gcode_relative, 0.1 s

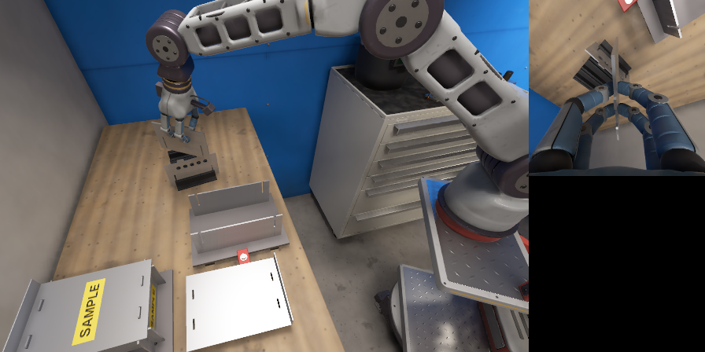R 1045 69 214, 24 -10 -97, 5 99 -9, 0, tips 19 -6 145, 18 6 146, -18 6 146, -18 -6 146. Base. Camera 676 532 606, 20 -67 -71, -96 -29 0

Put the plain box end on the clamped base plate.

G91 G1 X-6.8 Y10.1 Z-0.1 A0.0 B0.0 C-3.9 S0.0
